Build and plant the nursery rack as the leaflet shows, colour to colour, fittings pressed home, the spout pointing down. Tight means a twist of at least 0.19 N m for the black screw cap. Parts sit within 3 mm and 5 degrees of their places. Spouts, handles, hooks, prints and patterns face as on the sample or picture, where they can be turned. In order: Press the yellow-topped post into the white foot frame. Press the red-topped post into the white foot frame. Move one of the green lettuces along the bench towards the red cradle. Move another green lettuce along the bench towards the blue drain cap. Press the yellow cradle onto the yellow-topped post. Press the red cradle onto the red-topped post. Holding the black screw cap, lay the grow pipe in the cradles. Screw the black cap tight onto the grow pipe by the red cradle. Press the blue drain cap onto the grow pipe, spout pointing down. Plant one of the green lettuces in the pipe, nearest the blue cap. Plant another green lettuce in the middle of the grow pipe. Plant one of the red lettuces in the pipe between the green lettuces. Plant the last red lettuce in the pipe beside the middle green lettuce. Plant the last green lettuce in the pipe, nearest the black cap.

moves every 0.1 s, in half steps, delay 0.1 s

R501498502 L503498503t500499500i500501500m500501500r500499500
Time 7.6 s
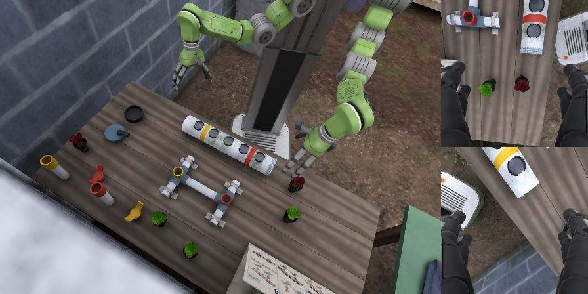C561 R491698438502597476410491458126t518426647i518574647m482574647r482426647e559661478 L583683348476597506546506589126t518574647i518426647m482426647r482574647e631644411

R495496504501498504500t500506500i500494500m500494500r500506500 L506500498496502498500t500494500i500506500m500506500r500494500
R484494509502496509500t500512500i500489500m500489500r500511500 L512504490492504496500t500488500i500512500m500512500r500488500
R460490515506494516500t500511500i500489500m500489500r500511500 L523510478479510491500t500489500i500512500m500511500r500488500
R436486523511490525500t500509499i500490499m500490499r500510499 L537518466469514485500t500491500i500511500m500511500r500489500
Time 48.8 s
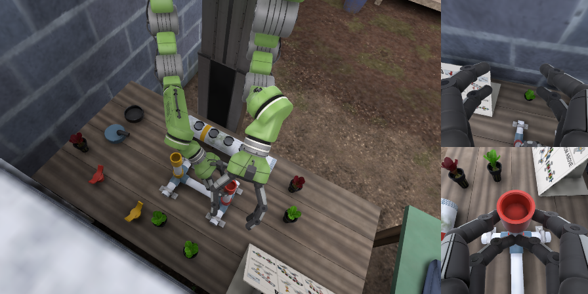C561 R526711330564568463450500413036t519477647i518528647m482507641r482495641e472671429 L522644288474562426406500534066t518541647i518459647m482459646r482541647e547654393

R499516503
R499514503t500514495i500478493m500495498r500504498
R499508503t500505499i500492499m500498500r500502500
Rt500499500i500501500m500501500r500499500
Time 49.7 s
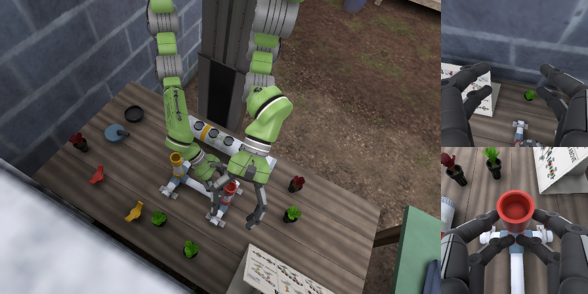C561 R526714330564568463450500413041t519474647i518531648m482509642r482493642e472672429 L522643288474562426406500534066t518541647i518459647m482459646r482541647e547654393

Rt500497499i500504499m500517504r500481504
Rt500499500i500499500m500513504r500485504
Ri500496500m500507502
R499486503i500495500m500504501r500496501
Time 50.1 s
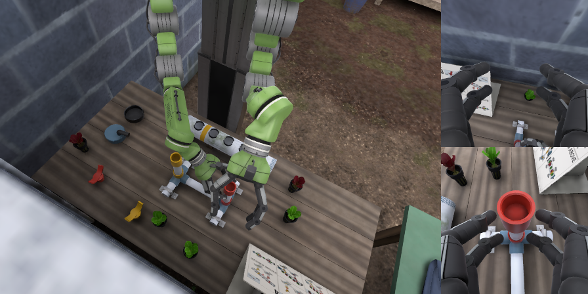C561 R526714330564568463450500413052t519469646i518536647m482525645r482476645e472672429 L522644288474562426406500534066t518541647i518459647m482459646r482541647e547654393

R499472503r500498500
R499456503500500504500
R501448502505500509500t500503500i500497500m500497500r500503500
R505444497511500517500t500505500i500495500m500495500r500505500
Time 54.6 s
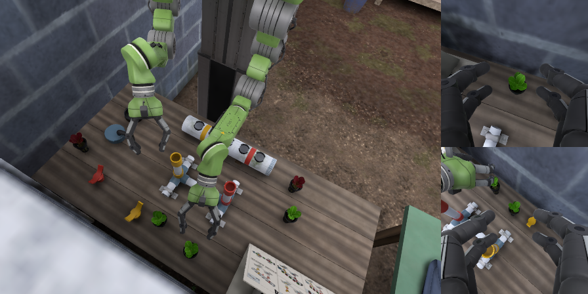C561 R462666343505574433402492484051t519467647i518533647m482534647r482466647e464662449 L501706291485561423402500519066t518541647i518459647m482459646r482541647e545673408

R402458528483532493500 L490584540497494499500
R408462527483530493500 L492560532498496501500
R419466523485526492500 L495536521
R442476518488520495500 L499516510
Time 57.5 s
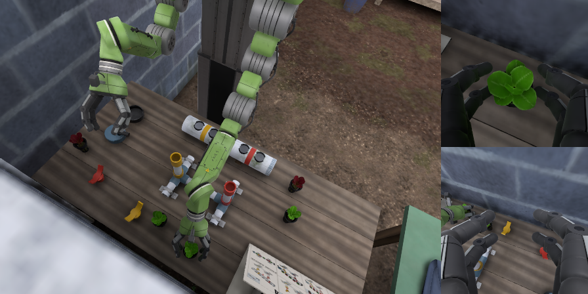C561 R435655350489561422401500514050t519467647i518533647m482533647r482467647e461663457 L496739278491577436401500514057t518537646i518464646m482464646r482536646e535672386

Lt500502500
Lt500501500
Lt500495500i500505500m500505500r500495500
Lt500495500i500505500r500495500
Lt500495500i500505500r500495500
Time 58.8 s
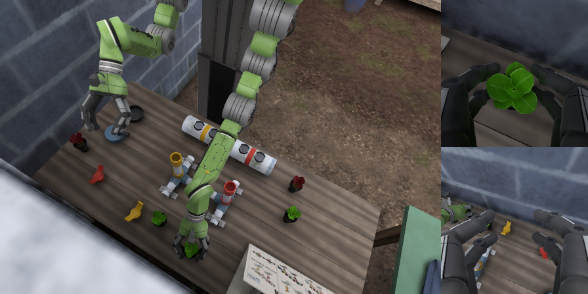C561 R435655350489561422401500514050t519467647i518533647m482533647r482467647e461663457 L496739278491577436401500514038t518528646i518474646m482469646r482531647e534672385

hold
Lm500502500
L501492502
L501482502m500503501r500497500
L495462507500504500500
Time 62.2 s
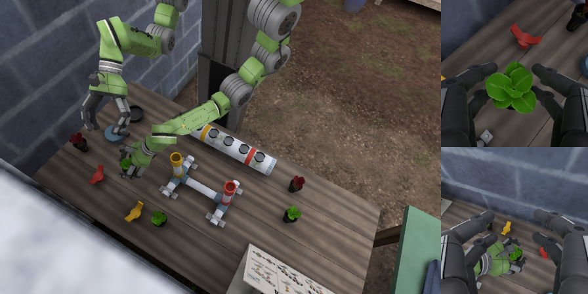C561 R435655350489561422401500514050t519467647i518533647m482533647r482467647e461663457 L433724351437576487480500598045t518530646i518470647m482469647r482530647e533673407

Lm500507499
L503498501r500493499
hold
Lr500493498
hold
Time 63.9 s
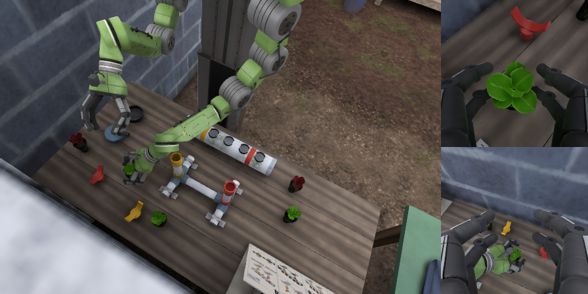C561 R435655350489561422401500514050t519467647i518533647m482533647r482467647e461663457 L433736351436576487480500598057t518537646i518464647m482468646r482532646e533676406

Lm500496500r500504501
Lr500504501
hold
hold
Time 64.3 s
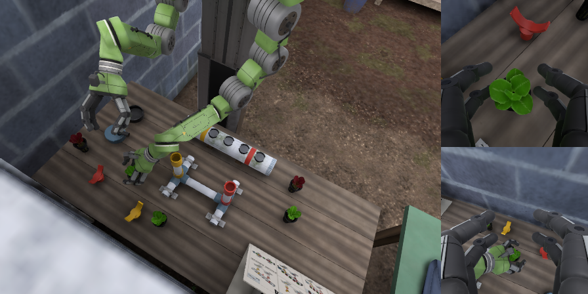C561 R435655350489561422401500514050t519467647i518533647m482533647r482467647e461663457 L433736351436576487480500598060t518538646i518462647m482463646r482537647e533675406

hold
R496508502502502499500 L506486503t500503500i500497500m500496500r500503500
R490522503504502498500 L512470505
R477542503508502498500 L521446505i500497500r500503500
R466562505510504497500 L531428503501500502500
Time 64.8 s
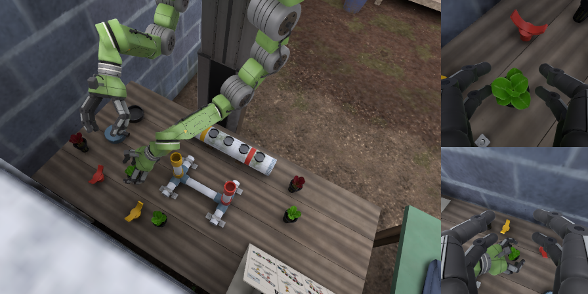C561 R433658350489563423401500515050t519467647i518533647m482533647r482467647e461664457 L435732351436576487480500598064t518541646i518460647m482460646r482540647e534675407

R460576506513506495500 L547422486500502504500
R454586507516506496500 L561428465500504504500
R451590506517506498500 L567450439501506506500
R450592504515506499500 L568474420499508507500
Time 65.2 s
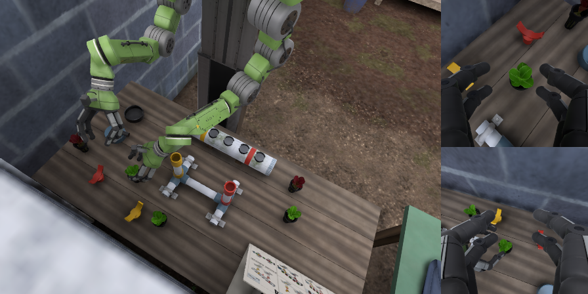C561 R424675352488571431402502519050t519467647i518533647m482533647r482467647e460666457 L445716347434574488481499598066t518541646i518459647m482459646r482541647e540673410

R452590503514506497500 L570494410499508510500
R451590506516506496500 L569500408499508510500
R452590508517506498500 L574506414499508510500
R451590506515506499500 L580512421498508508500
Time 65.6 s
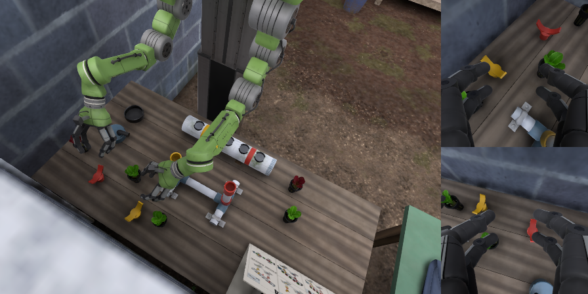C561 R413695352488579440403502523050t519467647i518533647m482533647r482467647e457668455 L459715328428569492488499599066t518541646i518459647m482459646r482541647e541672403

R452590508515508499500 L585518427498508508500
R452588508514508497500 L586522431497508511500
R455582506514506497500 L582524442499508510500
R462570505512504498500 L574524451498506508500
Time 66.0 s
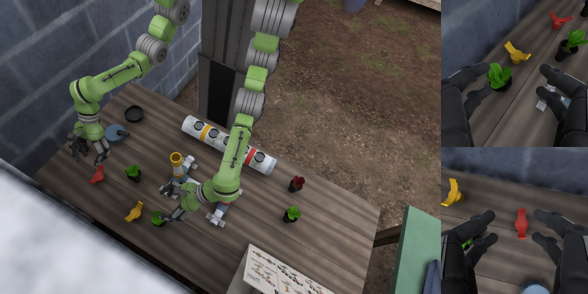C561 R403714354487585450404501527050t519467647i518533647m482533647r482467647e453670450 L476719313422563496494499600066t518541646i518459647m482459646r482541647e543671392

R472550504509504500500 L554518466498504505500
R482530505505504502500 L535512481499502503500
R493512504 L517504493
R498502505
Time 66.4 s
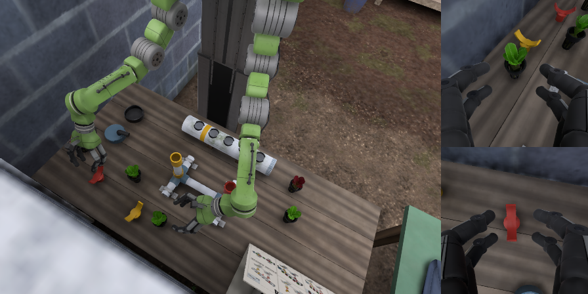C561 R397724354486588455405500530050t519467647i518533647m482533647r482467647e450671446 L487723306420560498497500600066t518541646i518459647m482459646r482541647e546670383

hold
hold
hold
hold
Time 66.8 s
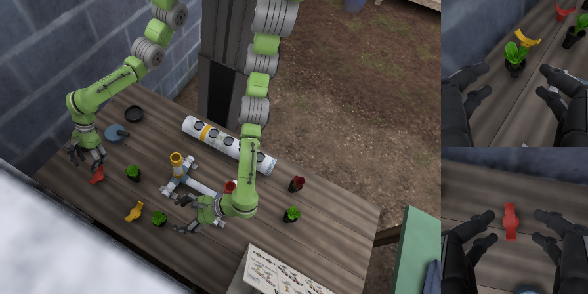C561 R397724354486588455405500530050t519467647i518533647m482533647r482467647e450671446 L487723306420560498497500600066t518541646i518459647m482459646r482541647e547670383

hold
R500498500
hold
hold
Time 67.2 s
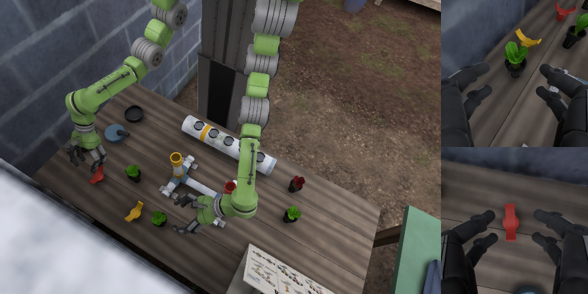C561 R397724354486588455405500530050t519467647i518533647m482533647r482467647e450671446 L487723306420560498497500600066t518541646i518459647m482459646r482541647e547670383

hold
R502508499
R504518495500498500500
R508534489
R508546485t500502500i500498500m500498500r500502500
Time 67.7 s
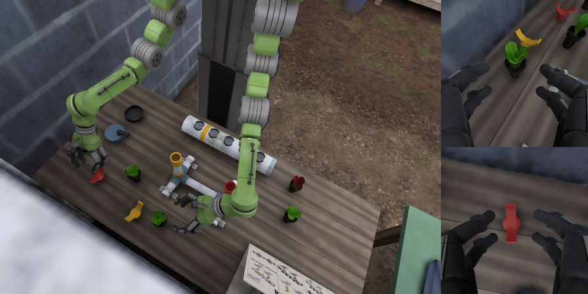C561 R398727353486588455404500529050t519467647i518533647m482533647r482467647e449671446 L487723306420560498497500600066t518541646i518459647m482459646r482541647e546670383

R504554482t500506499i500491498m500492499r500508499
R499552482t500502500i500498500m500498500r500502500
R499546485
R498538488t500499500i500502500m500501500r500499500 L499498503
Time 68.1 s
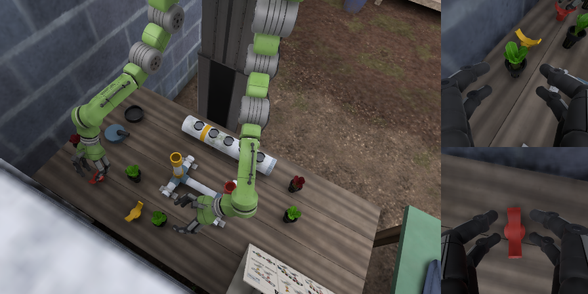C561 R398737349486588455404500529041t519471646i518528646m482529646r482471646e448673442 L487723306420560498497500600066t518541646i518459647m482459646r482541647e547670383

R498528492
R498518496t500501500
R499508498
hold
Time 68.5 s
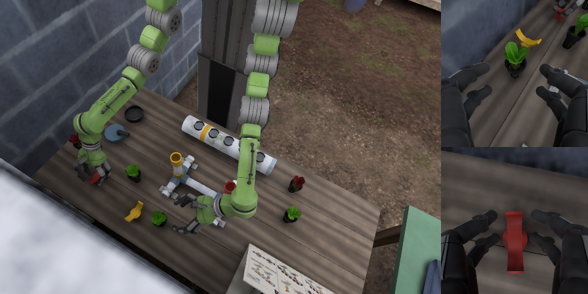C561 R397744347486588455404500529044t519470647i518530646m482530647r482470646e447674440 L486723306420560498497500600066t518541646i518459647m482459646r482541647e546670383

hold
Rt500503500i500498500m500497500r500502500
Rt500508500i500492500m500492500r500508500
Rt500512500i500489500m500488500r500512500
Rt500512500i500489500m500488500r500512500
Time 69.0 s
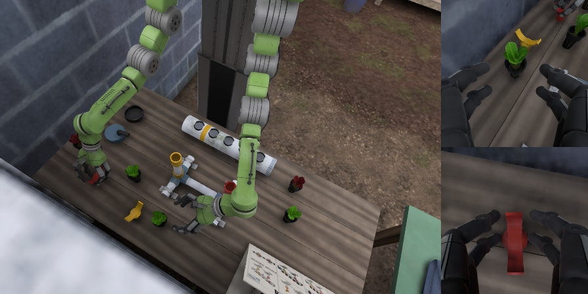C561 R397744347486588455404500529034t519476647i518526646m482525647r482474646e447674439 L487723306420560498497500600066t518541646i518459647m482459646r482541647e546670383

R501500502500498500500t500511500i500489500m500495500
Rt500503500i500494501m500502500r500498500
Rt500518491i500474488m500471487r500527487
Rt500535476i500452464m500449464r500549465
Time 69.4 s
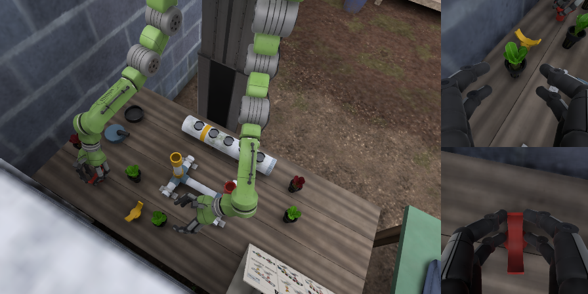C561 R398743347486588455404500528018t519484648i518518648m482521647r482480647e446673439 L487723306420560498497500600066t518541646i518459647m482459646r482541647e546670383

Rt500545462i500444442m500440441r500559443
Rt500544464i500444445
hold
Rt499543466i500445446
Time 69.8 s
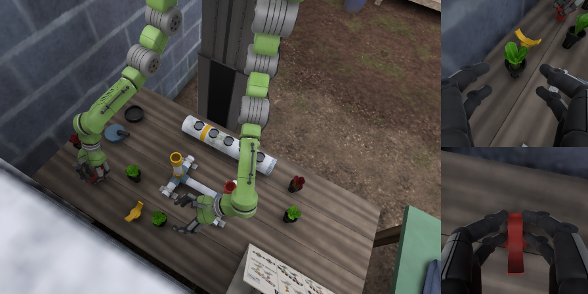C561 R398743347486588455404500528014t519486645i518516646m482521647r482480646e446673439 L487723306420560498497500600066t518541646i518459647m482459646r482541647e546670383

hold
L498500501
L490506503500500496500
L477516503500500491500
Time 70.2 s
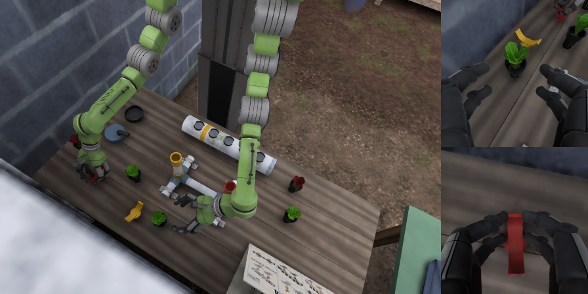C561 R398743347487588455404500528014t517486645i518516646m482520647r482481646e446673439 L486723306420560498497500600066t518541646i518459647m482459646r482541647e546670383

L459528504500500487500
L443538504501500481500t500499500i500501500m500501500r500499500
L438540504500500479500
Rt501543467 L439538501498500480500
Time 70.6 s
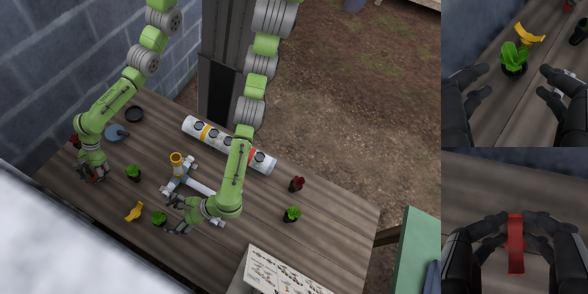C561 R398743347486588455404500528014t517486645i518516646m482520647r482481646e446673439 L477730306427569498497499600065t518541646i518459647m482459646r482541647e542670381

L448534501500500484500
L455528501501500488500t500498500i500502500m500502500r500498500
L467520502499500494500t500496500i500506500m500506500r500494500
L477514503498500496500t500499500i500501500m500501500r500499500
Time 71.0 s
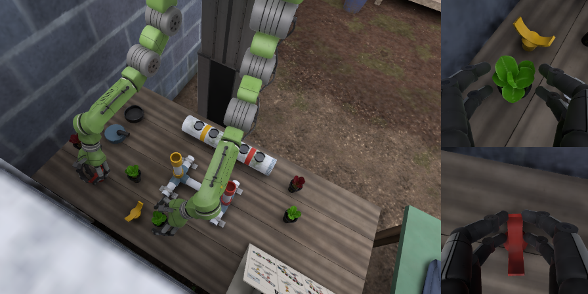C561 R397743347486588455404500528014t518486645i518516646m482520647r482481646e446673439 L467737306435576499498499600063t518539646i518461647m482461646r482539647e535668377

L489506501
hold
Li500499500r500501500
Lt500497500i500503500m500503500r500497500
Lt500495500i500505500m500505500r500495500
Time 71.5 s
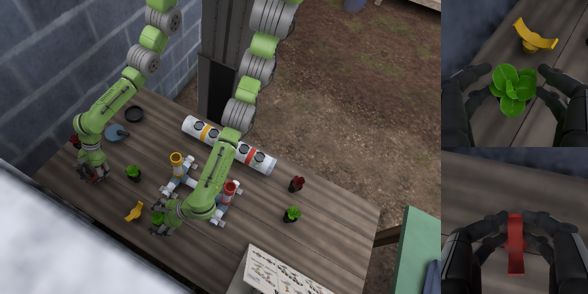C561 R397743347487588455404500528014t518486645i518516646m482520647r482481646e446673439 L465739306436576498498500600061t518539646i518462647m482462646r482538647e533668376

Li500505500r500495500
Lt500495500i500505500m500505500r500495500
Lt500499500i500501500m500501500r500499500
Lt500496500i500507499m500506500r500493499
Lt500498500i500503500m500502500r500498500
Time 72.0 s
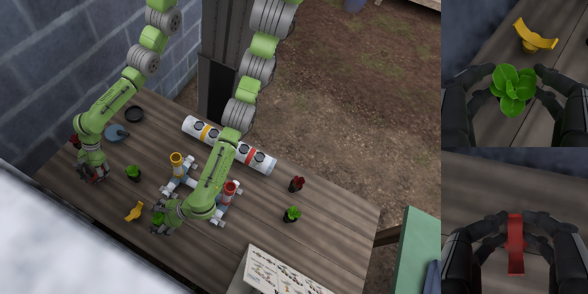C561 R397743347487588455404500528014t518486645i518516646m482520647r482481646e446673439 L465739306436576498498500600049t518532646i518467647m482467646r482533647e533668376

Rt501542468m500440441 Li500503500m500503500r500497500
Lt500496499i500506498m500508498r500492498
Lt500499500i500499500m500502500r500498500
Lt500501500
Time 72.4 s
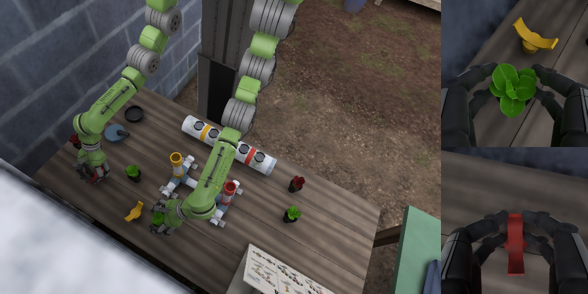C561 R397743347487588455404500528014t519486645i518516646m482520647r482481646e446673439 L465739306436576498498500600040t518529646i518473646m482469646r482531646e533668376

hold
Lr500498500
R502500504 L499498503m500503500
R502490504 L499488503
R500474504 L497472504r500497499
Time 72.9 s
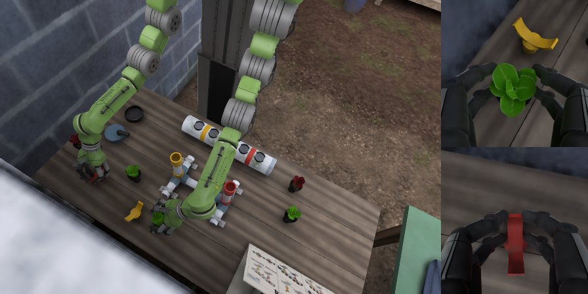C561 R398743347486588455404500528014t519486645i518516646m482520647r482481646e447673439 L465739306436576498498500600045t518530646i518470646m482468647r482532647e533668376

R497446506t500538474i500448454m500442448r500556451 L484448504m500503500
R493424517t500534479i499452463m499446457r499552460e502492512 L467434511500502500500r500496499e487490505
R488410532t500533480i499453464m499447459r499551461e503492519 L439434517500504500500m500504499e472486499
R481406544t500537476i500449457m500444451r500555454 L418446524500506500500
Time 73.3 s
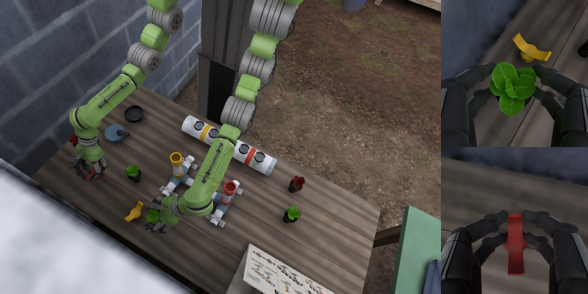C561 R397734348486588455404500528015t519486645i518516646m482520647r482481646e448672442 L461730307436576498498500600045t518531646i518470646m482468647r482531646e532666378

R477404551t500541471i500446450m500441444r500558447 L405454531500506500500r500496500
R476404552t500542468i500445446m500440440r500559443 L403462539500506500500m500504499
R476404552 L407472550500506500500
R477402551 L412480561500506500500m500505499r500495499
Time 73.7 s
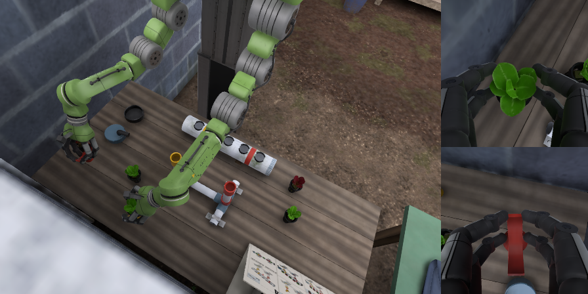C561 R393717357486588455404500528015t519486645i518516646m482520647r482481646e448669447 L445721312436577501501500600045t518531646i518470646m482469647r482531647e524662377

R478404553 L421490572500506500500
R478402553 L427496580501506502500
R478404553 L433502586501506502500r500495499
R480404552 L436504587499506503500
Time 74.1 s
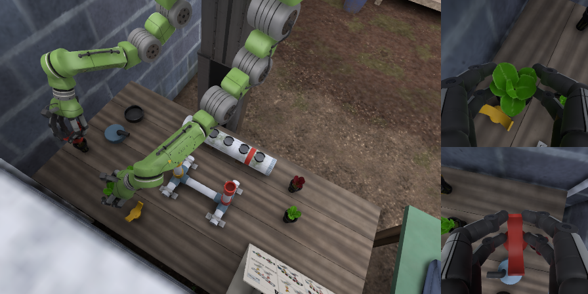C561 R388695368486588455404500528014t519486645i518516646m482520647r482481646e447664450 L425718327436577504506500600045t518531646i518470646m482469647r482531647e516661382

R480412547 L442508590498506501500
R483422541 L446510593500506500500r500494499
R488442532e483478498 L449510596501506502500
R494462522t500538475i500448454m500443448r500556451e486490496 L455512597501506502500m500506500
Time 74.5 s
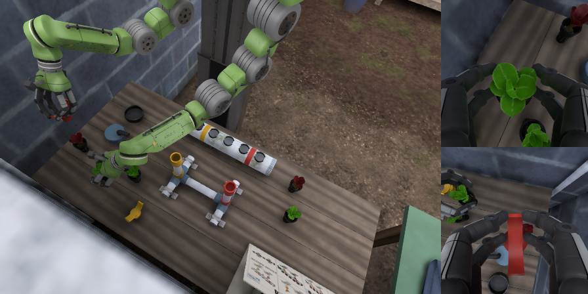C561 R383677378486588455404500528014t519486645i518516646m482520647r482481646e445656451 L411720346436577506511500599045t518531646i518470646m482469647r482531647e512663390

Rt500533480i499452463m499446457r499552460e491498496 L461512592
Rt500531483i499455467m499449462r499549465 L466508580501504502500
R504498500i499455467 L479508559m500506499
L489506538r500493499
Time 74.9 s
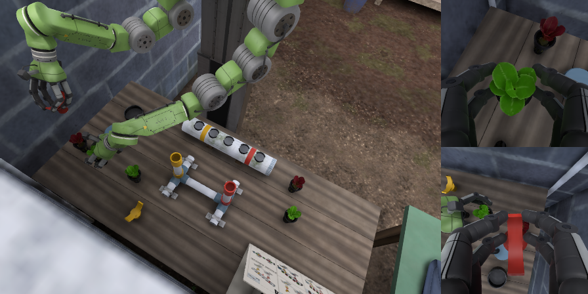C561 R382672381487588455404500528015t518485645i518516646m482520647r482480646e443655451 L402723365436577509514500599045t518531646i518470646m482469647r482531647e509665397

L496502518
R503498501 Lm500506498
hold
Lm500507498
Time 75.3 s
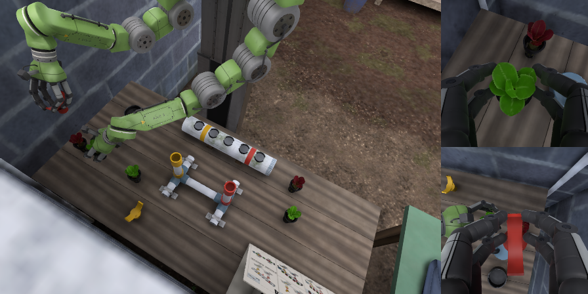C561 R382672381487588455404500528015t518485646i518516646m482520647r482480646e443655451 L400724370436576509514500599045t518531646i518470646m482469647r482531647e508665399

Lr500493498
hold
L504496500
R505496502
